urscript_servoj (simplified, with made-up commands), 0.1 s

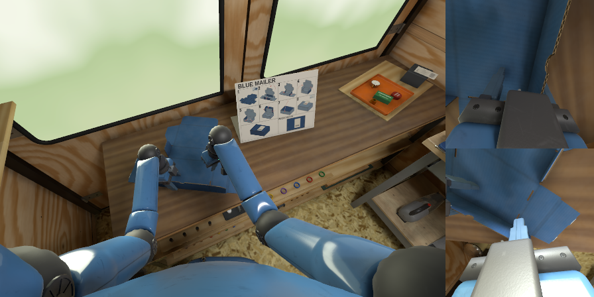R joints -28 21 83 8 -98 -4, 515 45 108, 4 17 -98, 54 -83 -12, 0. L joints 7 11 81 14 -95 -103, 491 213 18, -3 -25 -97, -99 11 0, 60. Torso joints 706. Base. Head 0 56. Camera 99 -1 860, 56 0 -83, 0 -100 0
right: servoj([-0.4809, 0.3708, 1.4474, 0.1361, -1.7067, -0.0655])
right: rq_move(255)
left: servoj([0.1279, 0.1850, 1.4171, 0.2490, -1.6623, -1.7983])
left: rq_move(92)
set_torso([0.706])
set_base([0.000, 0.000, 0.0000])
set_head([-0.0004, 0.9771])

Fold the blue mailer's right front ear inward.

right: servoj([-0.5388, 0.2623, 1.6069, 0.0779, -1.8426, -0.4136])
right: rq_move(254)
left: servoj([0.1255, 0.1959, 1.3834, 0.2503, -1.6587, -1.8003])
left: rq_move(91)
set_base([0.000, 0.000, 0.0001])
